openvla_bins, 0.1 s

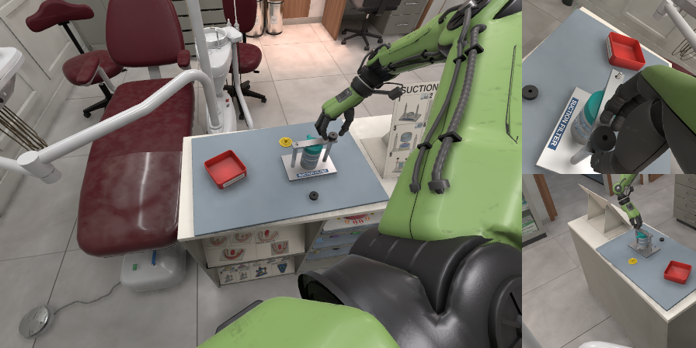R 222 -124 703, 8 64 76, -99 14 -2, 34, tips 15 22 124, 24 71 125, 6 70 125, -10 42 61. Base. Camera 652, 0 -59 -81

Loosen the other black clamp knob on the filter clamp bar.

128 128 128 121 142 151 92 128 128 128 128 128 128 128 128 128 128 128 129 128 128 128
